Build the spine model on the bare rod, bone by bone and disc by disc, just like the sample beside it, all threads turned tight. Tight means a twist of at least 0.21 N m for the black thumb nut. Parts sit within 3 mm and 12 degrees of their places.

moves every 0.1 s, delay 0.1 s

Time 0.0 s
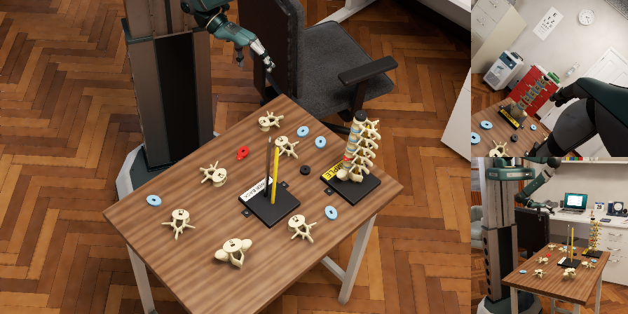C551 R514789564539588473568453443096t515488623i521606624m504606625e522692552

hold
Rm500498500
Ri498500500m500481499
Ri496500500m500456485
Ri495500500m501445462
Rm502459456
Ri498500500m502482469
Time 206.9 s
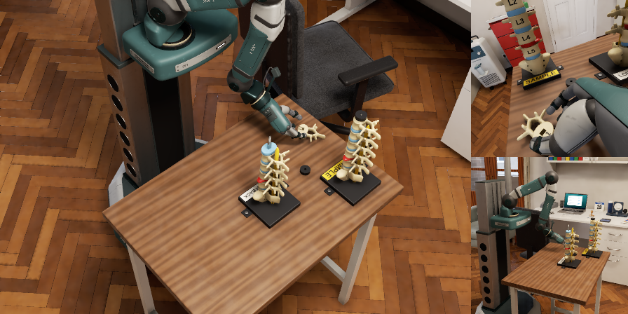C551 R550842555574561527518521404029t515517624i515577625m507544574e521721560

R501512502
R500514501500500500500
R500512500
R500508500
R500504500
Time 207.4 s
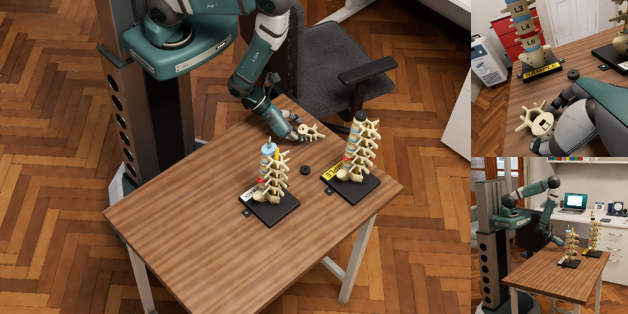C551 R551848556575560528519521404030t515516624i515578626m507544574e525728559

hold
hold
Rt500505500i500495500
hold
Rt500505500i500494500
Rt500504500i500494500
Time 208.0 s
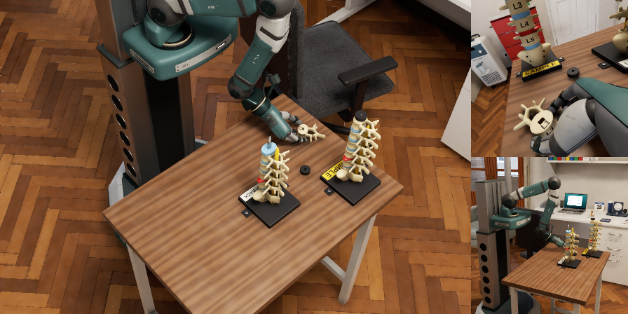C551 R551850556575560528519521404024t515520624i515574626m507544574e525729559

Ri500494500
Rt500505499i501493498m500500499
Rt501513497i502487496m500500497
Rt501520495i502482494
Ri502483495m500500497
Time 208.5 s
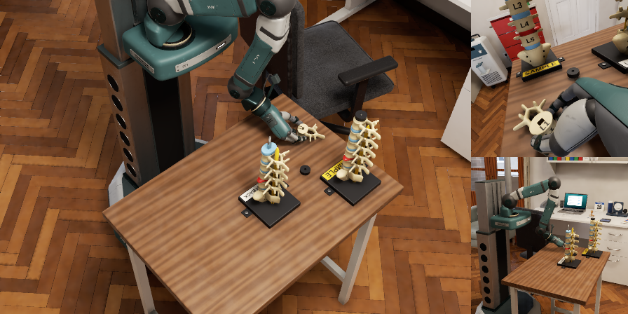C551 R551850556575560528519521404021t515521624i515570625m507544573e525729559

Rt501520495i502482495m500500497
Rm500500497
Rm500500497
hold
Rm500500497
R500496500
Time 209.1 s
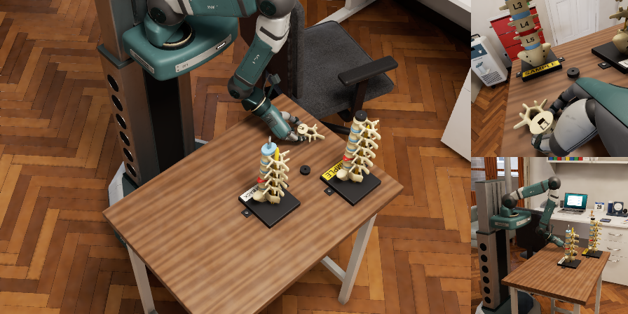C551 R551850556575560528519521404020t516522624i515569625m507544568e525729559

R500490498500500501500m500500497
R501479491499500504500
R501468484498500508500
R502459474498499513500m500501498
R502454466498498516500
